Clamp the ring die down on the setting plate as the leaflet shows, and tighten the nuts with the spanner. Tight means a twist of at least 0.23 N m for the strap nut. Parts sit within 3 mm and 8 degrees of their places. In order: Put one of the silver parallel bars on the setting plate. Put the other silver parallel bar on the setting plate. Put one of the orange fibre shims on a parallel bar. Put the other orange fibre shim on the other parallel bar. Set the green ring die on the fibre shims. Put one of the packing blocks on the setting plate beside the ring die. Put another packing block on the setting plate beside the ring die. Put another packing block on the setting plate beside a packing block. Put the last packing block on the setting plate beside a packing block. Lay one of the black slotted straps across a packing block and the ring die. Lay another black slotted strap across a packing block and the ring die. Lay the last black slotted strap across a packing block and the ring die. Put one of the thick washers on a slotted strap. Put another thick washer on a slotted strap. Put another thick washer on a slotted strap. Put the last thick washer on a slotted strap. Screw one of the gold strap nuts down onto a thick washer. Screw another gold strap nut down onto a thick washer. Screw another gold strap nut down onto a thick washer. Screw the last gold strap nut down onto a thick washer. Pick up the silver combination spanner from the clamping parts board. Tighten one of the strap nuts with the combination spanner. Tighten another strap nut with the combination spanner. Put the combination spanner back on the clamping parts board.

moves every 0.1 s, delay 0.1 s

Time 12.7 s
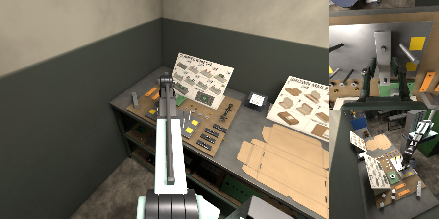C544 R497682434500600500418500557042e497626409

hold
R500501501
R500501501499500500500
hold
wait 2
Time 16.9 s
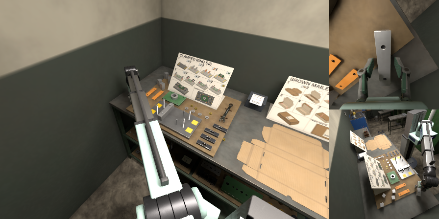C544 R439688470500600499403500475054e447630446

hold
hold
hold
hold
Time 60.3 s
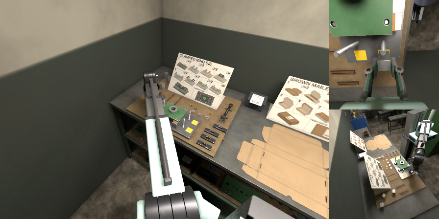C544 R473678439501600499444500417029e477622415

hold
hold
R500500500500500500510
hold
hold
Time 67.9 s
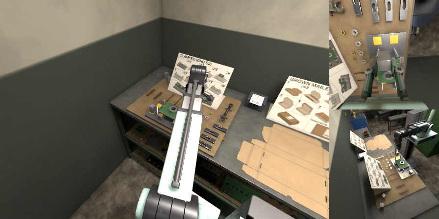C544 R533655409500600501440500420029e528603388

R496546469499497500500
R498545483
R499535492500498500500
R499524497
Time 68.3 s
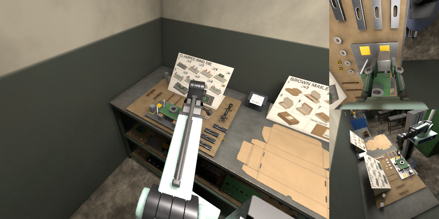C544 R532670399500600500443500418029e526615375

R500513499
hold
hold
hold
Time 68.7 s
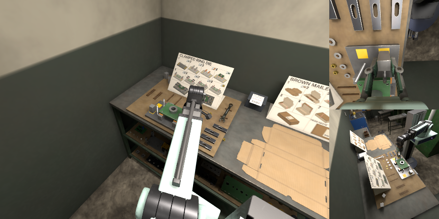C544 R532675399500600500444500417029e526620375

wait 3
R499503500500500499500
R499508500
R499510500500501499500
R500509500
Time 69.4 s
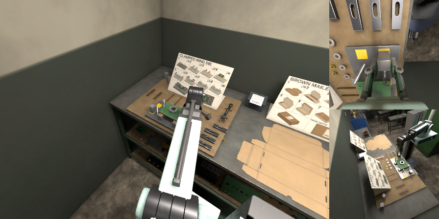C544 R532677399500600500444500417029e526621375

R500505500
hold
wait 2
R500500500500500500510
hold
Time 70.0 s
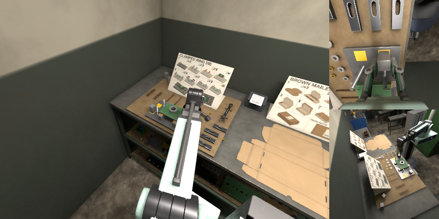C544 R532679399501600500443500418029e525623375

hold
hold
hold
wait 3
R500490500
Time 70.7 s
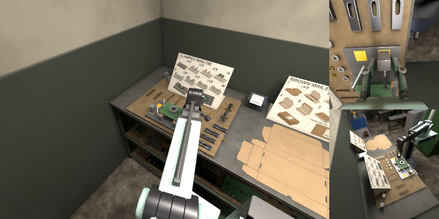C544 R532679399501600500443500418039e525623375

R499478501500499499510
R497461508500496496500
R494450519499492493500
R489451535499490492500
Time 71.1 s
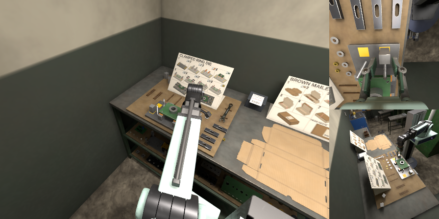C544 R532671400503600500445502417045e524618375

R485459549498490491500
R481470560499491492500
R479478566499492493500
R478485568499493494500
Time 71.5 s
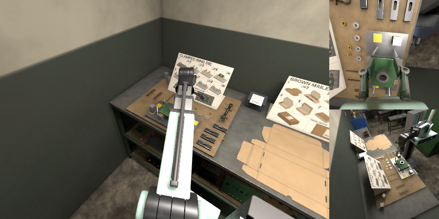C544 R527657416513599499455505411049e517606389

R478490568499494494500
R478494569499494495500
R478495569499494495500
R477496569499494494500
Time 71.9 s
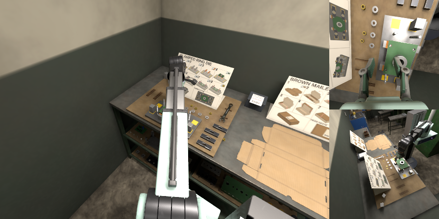C544 R519654439519598499462507408049e508603412

R478497569499494494500
R477497569498493494500
R478497570498493494500
R478498570498493494500
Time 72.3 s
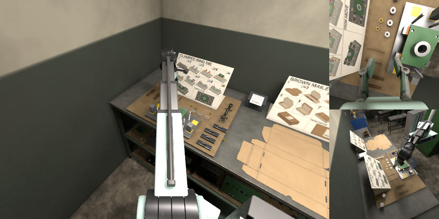C544 R512653462526596499469507405049e498602435

R480499570498493493500
R483502570498493493500
R486504571498493493500
R489507571498493494500
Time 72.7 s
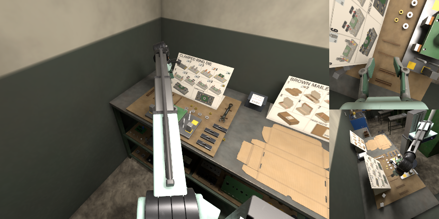C544 R505653485534594498477506403049e489602458

R492510572498493494500
R495514571497493494500
R498516571497494494500
R499521569497494494500
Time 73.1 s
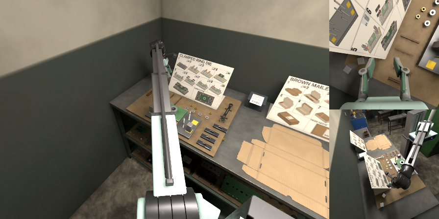C544 R502656509541591498486504401049e482606482

R500526565498494494500
R500531554497493494500
R501533540497493494500
R501530523498495495500
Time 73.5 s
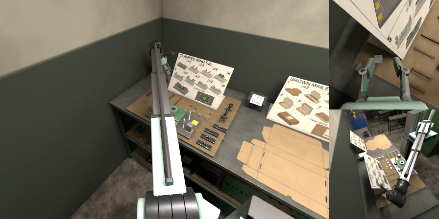C544 R502665529547588498493501400049e478614504

R501523511499497497500
R500514504
hold
hold
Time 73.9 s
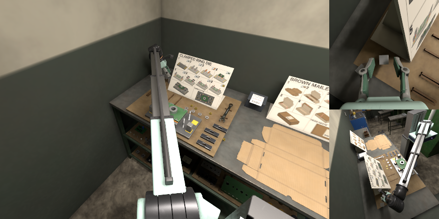C544 R502672534550586498497500400049e476623510

hold
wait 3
R501507500500499500500
R501516500
R502525500
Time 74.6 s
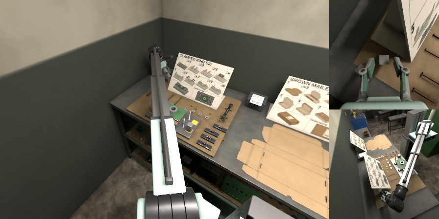C544 R502674534550587499497500400049e476624510

R501529500500499500500
R501526500
R500520500
R500511500
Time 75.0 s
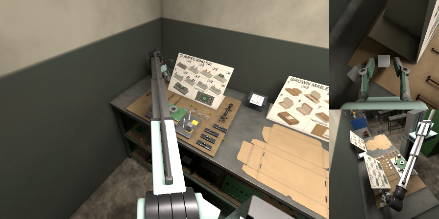C544 R503682534550586499498500400049e477632510

hold
hold
R500501500500500500469
hold
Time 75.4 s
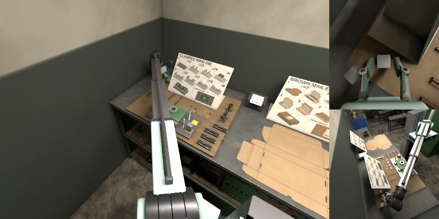C544 R503684534550586499498500400049e477634509

hold
hold
hold
hold
